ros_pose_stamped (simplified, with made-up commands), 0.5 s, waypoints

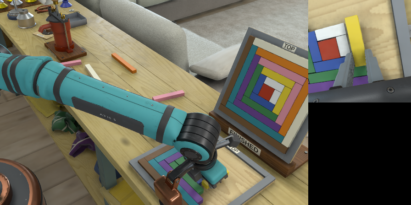R 711 -628 49, 32 12 -94, 13 -99 -8, 20. Base. Camera 329 -1047 719, 37 71 -60, 88 -47 -1
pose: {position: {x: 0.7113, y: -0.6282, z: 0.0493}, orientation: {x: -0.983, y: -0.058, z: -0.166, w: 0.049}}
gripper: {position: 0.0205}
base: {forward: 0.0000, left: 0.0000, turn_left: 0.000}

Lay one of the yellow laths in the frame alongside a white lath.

pose: {position: {x: 0.7079, y: -0.6250, z: 0.0380}, orientation: {x: -0.983, y: -0.058, z: -0.166, w: 0.050}}
gripper: {position: 0.0005}
base: {forward: -0.0002, left: 0.0002, turn_left: 0.000}
